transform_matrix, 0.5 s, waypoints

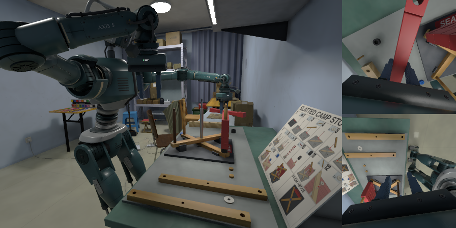R 377 -281 336, -6 18 -98, -97 -24 1, 43. L 596 345 173, -1 -1 -100, -58 -82 2, 31. Base. Camera 607 -764 375, -31 93 -19, 95 31 -3
right matrix: 0.228 -0.972 -0.059 0.377 -0.955 -0.235 0.183 -0.281 -0.192 0.015 -0.981 0.336; gripper: 0.043
left matrix: 0.816 -0.579 -0.015 0.596 -0.579 -0.815 -0.013 0.345 -0.005 0.019 -1.000 0.173; gripper: 0.031
base: 0.000 0.000 0.000

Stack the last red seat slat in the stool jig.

right matrix: 0.228 -0.972 -0.060 0.377 -0.954 -0.235 0.184 -0.281 -0.193 0.015 -0.981 0.336
left matrix: 0.546 -0.838 -0.004 0.635 -0.838 -0.546 -0.005 0.283 0.002 0.006 -1.000 0.253; gripper: 0.000
